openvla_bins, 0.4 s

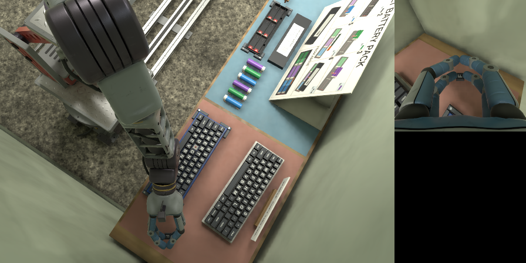R -83 291 816, 1 95 31, -100 2 -3, 0, tips 18 -7 146, 18 6 146, -18 13 147, -18 -14 147. Camera 926, 2 -26 -97

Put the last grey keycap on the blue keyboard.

142 79 131 128 136 155 0 128 128 128 128 128 128 128 128 128 128 128 128
